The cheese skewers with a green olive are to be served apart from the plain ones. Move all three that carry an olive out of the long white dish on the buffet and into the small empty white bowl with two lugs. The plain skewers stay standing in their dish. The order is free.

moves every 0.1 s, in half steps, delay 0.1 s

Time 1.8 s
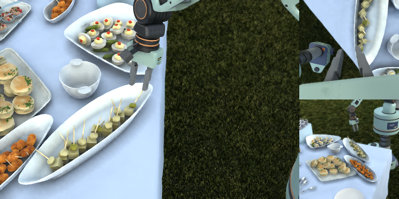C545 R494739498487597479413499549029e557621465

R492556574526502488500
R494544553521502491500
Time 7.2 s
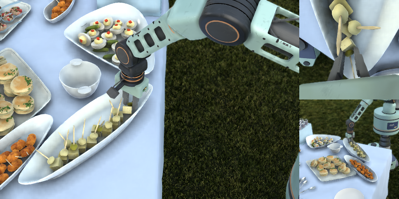C545 R489771511496600504415494553021e542646462

hold
R500494500
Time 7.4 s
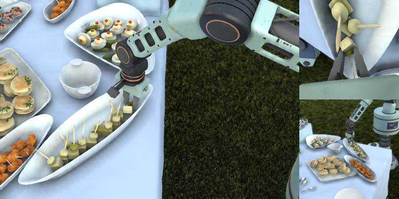C545 R489771511496600504416494553021e542646462

R499486504
R496474511
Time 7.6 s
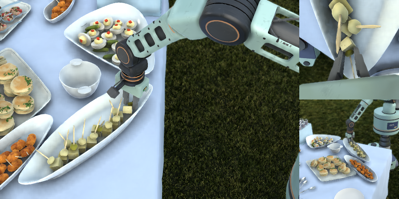C545 R489771511496600504415494553021e542646462

R492464518
R482456529
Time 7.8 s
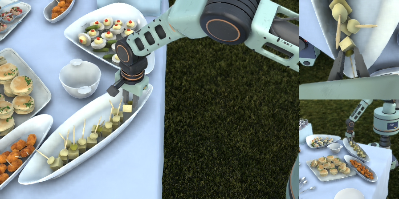C545 R489769512496600504415494553021e542645462

R470452538
R450452549504498501500
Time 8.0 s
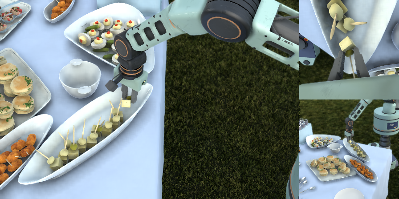C545 R487764515496600504415494553021e543644463

R433456559509496504500
R419462566519490510500
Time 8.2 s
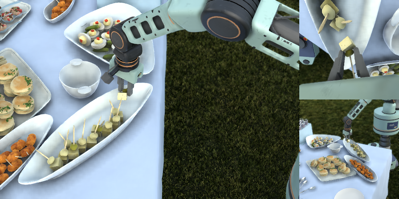C545 R482760519495600505415493552021e542647464

R411472568526484516500
R409480568531480519500
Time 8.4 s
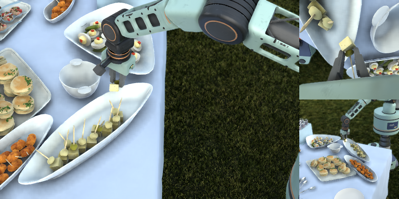C545 R477758523493599509414490551021e542649465

R414486563534480521500
R422492555533482519500
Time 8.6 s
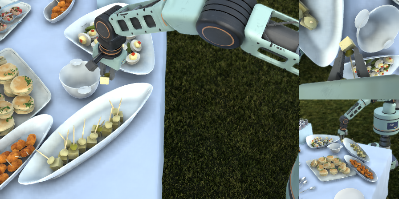C545 R467756531485597519412478542021e540655466

R431496549531482518500
R442500542526484515500
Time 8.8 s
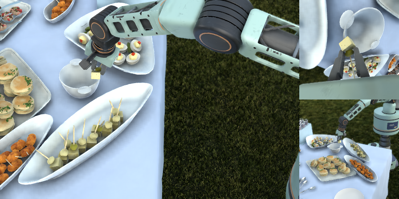C545 R462755534480595525411472537021e540657466

R451502536522488513500
R463502527514492509500
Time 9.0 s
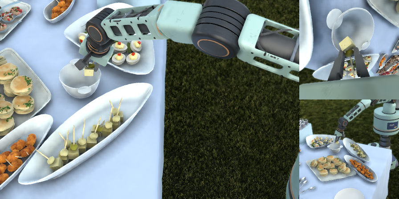C545 R456755538475591532411465530021e539660466

R473502518510496506500
hold
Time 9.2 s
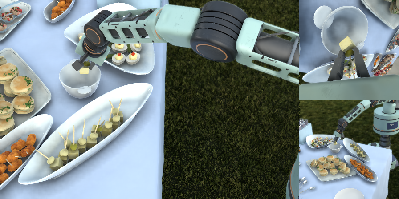C545 R453755541471589536412461525021e539664467

R496500507
hold
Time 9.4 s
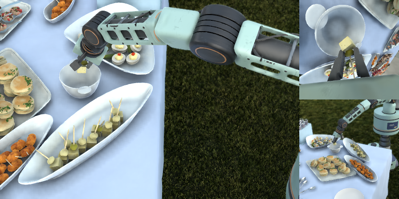C545 R451756542470588537412460524021e539666467

hold
R500500500
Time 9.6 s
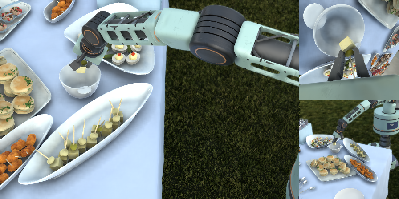C545 R451756542470588537412459524021e539666468

hold
hold
R499512502498500500500
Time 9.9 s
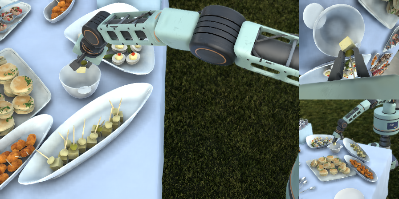C545 R450756542470588537412459524021e539666468

R497528507
R494550512496502501500
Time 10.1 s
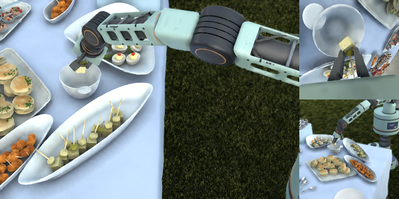C545 R450757542470588537412459524021e539666468

R491562512496502501500
R489564513
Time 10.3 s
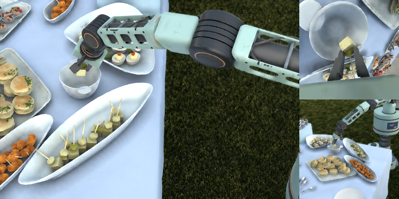C545 R450761544470588536412459525021e539671470

R491558512498500500500
R492546510
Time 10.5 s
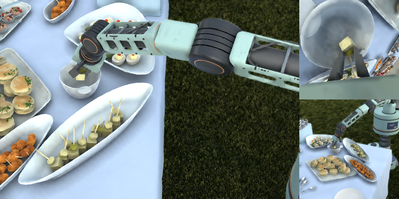C545 R449767545470588536412460526021e539678473

R494538508
R497526505
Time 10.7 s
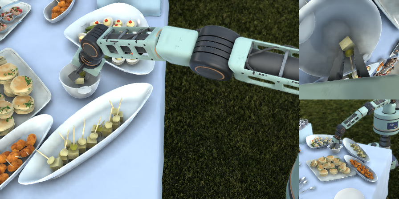C545 R448772546470589535412460526021e541687476

R499518502500500500506
R499508502
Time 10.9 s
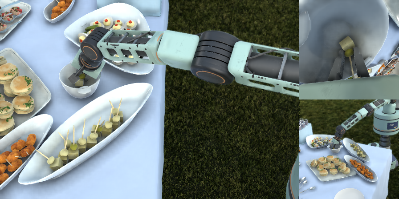C545 R448773546470589535412460526021e542689477

hold
hold
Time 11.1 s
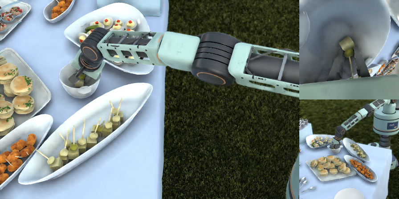C545 R448774546470589535412460526027e542691477

hold
hold
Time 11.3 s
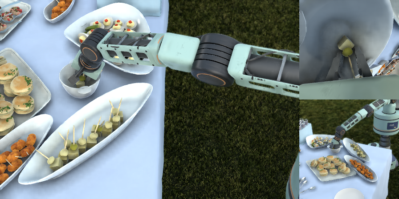C545 R447774546470589535412460526027e542692478

hold
hold
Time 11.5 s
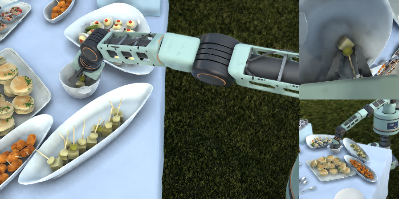C545 R448774546470589535412460526027e542692478

R500500498
R500498502
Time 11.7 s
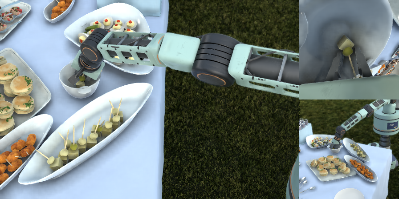C545 R447774546470589535412460526027e542692478

hold
hold
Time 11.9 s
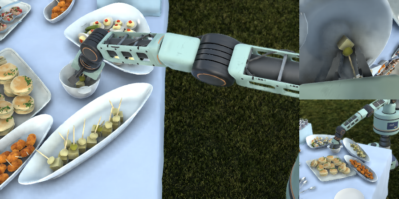C545 R447774546470589535412460526027e542692478

R502500500
R501500498
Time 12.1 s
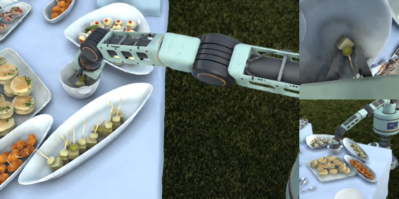C545 R447774546470589535412460526027e542692478

hold
hold
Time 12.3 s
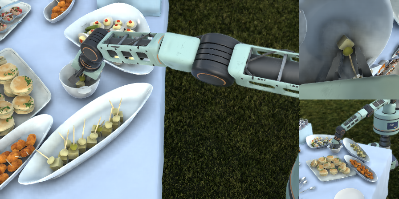C545 R448774546470589535412460526027e542692477

R503486495
R509470488
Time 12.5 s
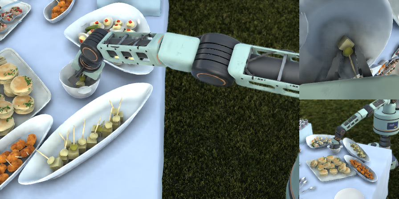C545 R448774546470589535412460526027e542691477

R516442470
R523424448
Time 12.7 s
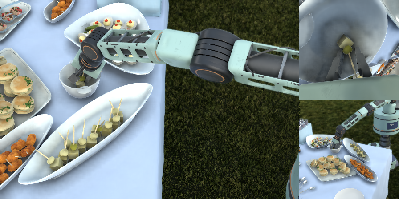C545 R448772545470589535412460526027e541687476

R521418421498498499500
R516422400493496497500
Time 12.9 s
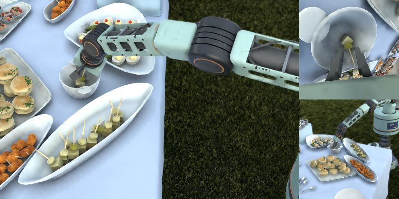C545 R450765540469588535412459526027e539675470

R508434383488492493500
R504444374481488490500
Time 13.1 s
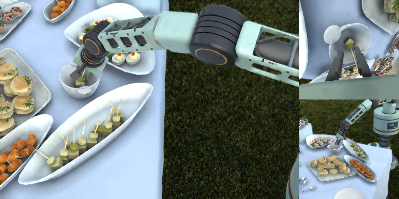C545 R452757529470590532411461525027e538659461

R500452367474484485500
R499458363470480484503
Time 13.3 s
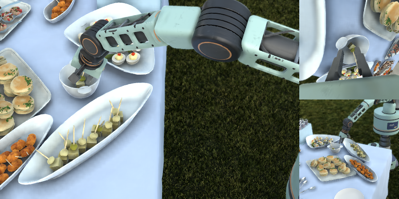C545 R452753520471592527410465524027e538655458

R499462365467478481500
R499466365465476481500
